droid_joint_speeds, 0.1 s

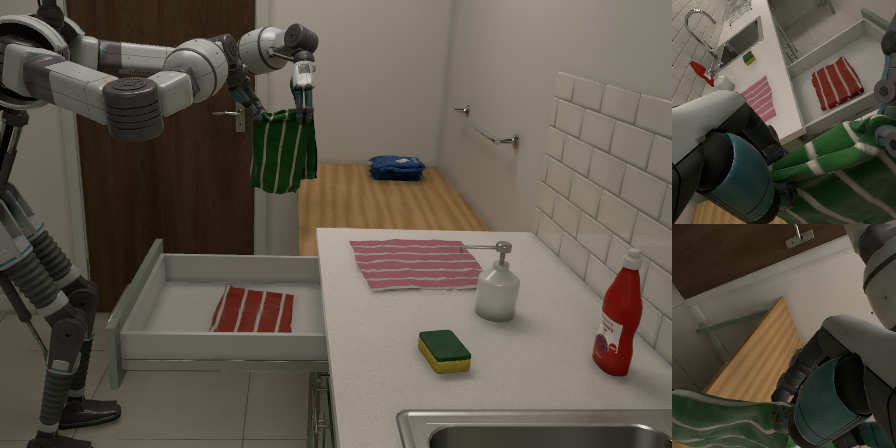R joints 97 54 -70 122 73 -56 -27, 668 -92 1168, 57 -5 -82, 8 100 0, 0, tips 22 49 151, 29 69 154, 6 69 153. L joints 102 17 -68 70 98 -76 -41, 799 -102 1165, 4 0 -100, 1 100 0, 1, tips 22 -49 151, 30 -70 154, 6 -70 153. Torso joints 508. Base. Camera 456 -2002 1503, 23 92 -33, 97 -22 5

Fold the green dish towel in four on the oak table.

[-0.01, 0.03, 0.01, 0.00, 0.02, 0.02, -0.02, 1.00, 0.000, 0.000, 0.000, 0.000, 0.000, 0.000, 0.000, 0.000, 0.000, 0.01, -0.02, -0.01, -0.01, -0.01, 0.00, 0.01, 1.00, 0.000, 0.000, 0.000, 0.000, 0.000, 0.000, 0.000, 0.000, 0.000, -0.001, 0.138, 0.000, 0.00]
